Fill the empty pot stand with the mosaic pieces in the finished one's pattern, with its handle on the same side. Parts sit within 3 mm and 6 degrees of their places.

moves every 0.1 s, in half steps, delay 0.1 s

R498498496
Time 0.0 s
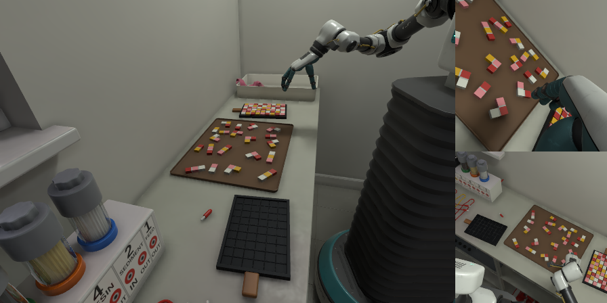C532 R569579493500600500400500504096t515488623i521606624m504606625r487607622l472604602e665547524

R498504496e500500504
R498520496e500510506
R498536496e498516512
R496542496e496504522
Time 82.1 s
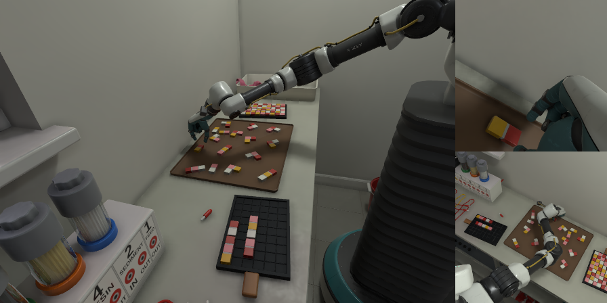C532 R464617464498600501409498542020t515522624i515571626m507543575r490540566l479539560e567554468

R499506493499498502500
R495516487501494503500
R497524487
R501518494
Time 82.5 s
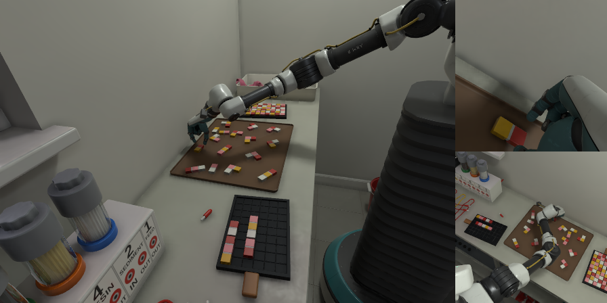C532 R463619463497600501408497540020t515522624i515571626m507543575r490540566l479539560e567556465

R504516497
R504512500
R504508500
R503502499
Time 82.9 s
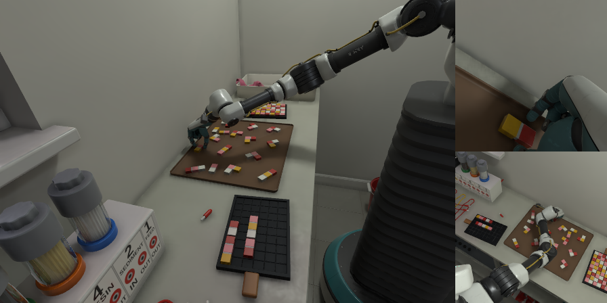C532 R463623462497600502408497539020t515522624i515571626m507543575r490540566l479539560e567560461

hold
hold
hold
Rt500505500i500493500
hold
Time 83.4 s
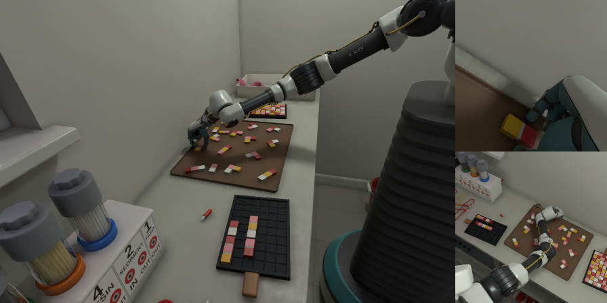C532 R462624462497600502408497539020t515522624i515571626m507543575r490540566l479539560e567560460

Rt500505500i500493499
Rt500504500i501492499
Rt500504500i501494500
Rt500502500i500499500
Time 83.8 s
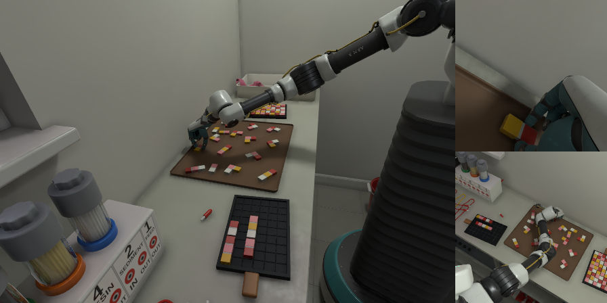C532 R462624462497600502408497539010t515528625i515562626m507543575r490540566l479539560e567560460

Rt500504499i500497499m500500499l500500499
Rt501509498i501493497m500500497r500500498l500500498
Rt501512497i502489496r500500497l501500497
Rt501511497m500500497r500500497
R504490500t501512497i502489497m500500497r500500497l501501497
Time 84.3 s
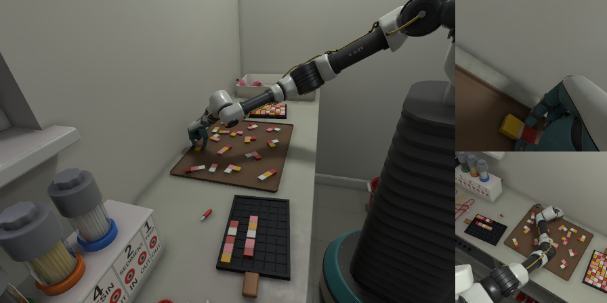C532 R462624462497600502408497540008t515529624i516561625m507543572r490540564l479539558e567560460

R504480500m500500497r500500497
R505468498m500500497r500500497l500500498
R506460492m500500497r500500497l500500498
R514460480
